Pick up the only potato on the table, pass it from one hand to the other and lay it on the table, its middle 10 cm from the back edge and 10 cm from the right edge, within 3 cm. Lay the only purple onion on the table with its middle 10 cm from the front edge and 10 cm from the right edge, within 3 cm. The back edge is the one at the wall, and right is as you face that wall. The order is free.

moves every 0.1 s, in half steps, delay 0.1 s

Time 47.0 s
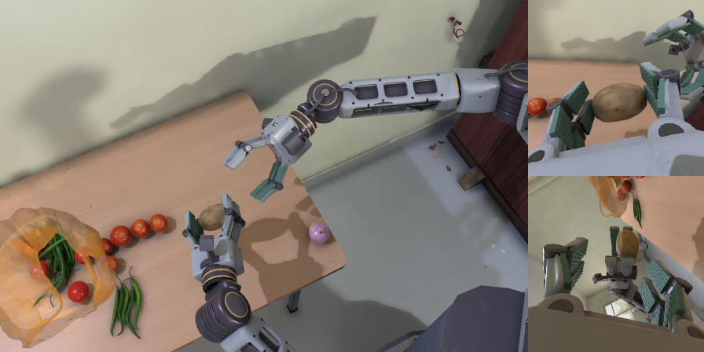C562 R492761384429515431559567454084e633742423 L476763368486523596584451524074e561782253

R480506480468510491500 L479464482531488482500e503506490
R486502483472510492500 L482472482527488484500e505506494
R489496488478508492500 L486480486522490487500
R497496492488504495500 L494486492514494493500
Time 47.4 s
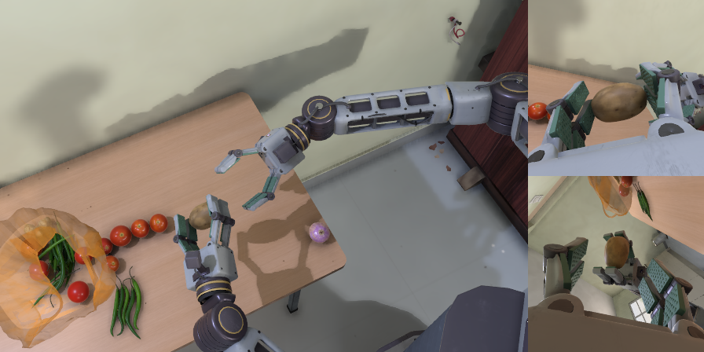C562 R489762381426506433559553439084e632746421 L472758365480508598576438520074e562783252

hold
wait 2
R501496496
hold
R501496496
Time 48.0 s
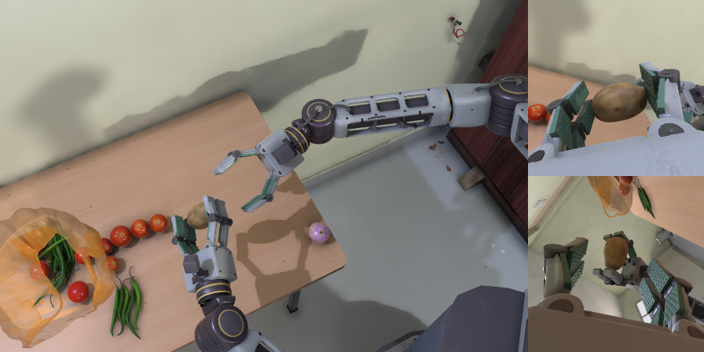C562 R488762381425505434559550437083e632747421 L471757364479504598575436519074e563784252

R501496496
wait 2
R488498487499500502507
R470502474
R453506457
